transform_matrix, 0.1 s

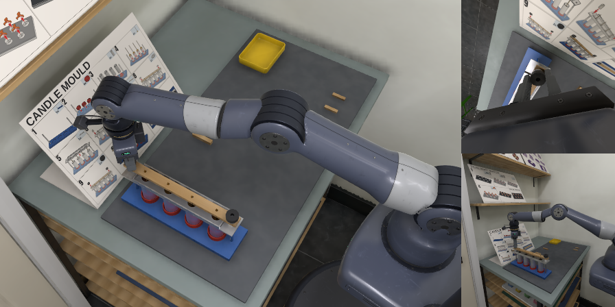R 686 263 159, 0 0 -100, 79 -61 0, 30. Base. Camera 102 642 1166, 34 -44 -83, -79 -62 1
matrix: 0.612 0.791 0.004 0.686 0.791 -0.612 -0.001 0.263 0.001 0.004 -1.000 0.159; gripper: 0.030
base: 0.000 0.000 0.000

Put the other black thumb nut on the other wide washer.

matrix: 0.516 0.856 0.003 0.686 0.856 -0.516 -0.003 0.263 -0.001 0.004 -1.000 0.158; gripper: 0.044
